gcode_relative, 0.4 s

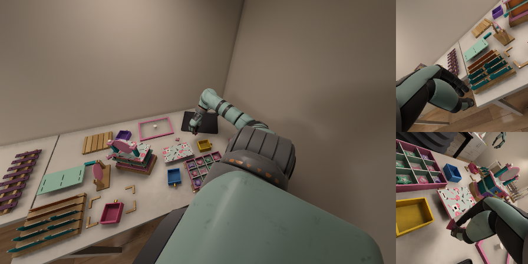R 314 -498 83, 1 0 -100, 26 97 0, 1, tips 13 30 104, 14 48 106, 6 37 57. L 423 238 195, 0 0 -100, -93 38 0, 14, tips 13 -26 105, 17 -52 106, 3 -52 106. Base. Head -59 46. Camera 65 -70 638, 31 -59 -75, -85 -52 5

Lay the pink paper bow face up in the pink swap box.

T1 G91 G1 X-38.0 Y37.7 Z-0.2 A-0.2 B-0.1 C16.5 S0.0
T2 G91 G1 X0.0 Y0.0 Z0.0 A0.0 B0.0 C0.0 S14.1
